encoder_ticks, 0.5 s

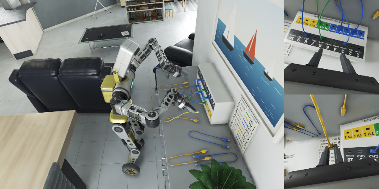R joints 94 30 -94 102 39 -88 79, 586 -139 1106, 77 -24 -59, 17 97 -18, 15. L joints 127 42 -116 119 56 -66 93, 535 151 1194, 83 1 -56, -6 100 -6, 55. Torso joints 473. Base. Camera 451 -1068 2114, -18 72 -67, 98 15 -10
3113,2393,979,3210,2490,1049,2943,15,3495,2520,733,3402,2690,1292,3106,55,473,0,0,2048

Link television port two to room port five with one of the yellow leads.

3287,2327,952,3196,2478,931,2776,0,3427,2418,813,3236,2972,1272,3232,55,473,0,0,2048
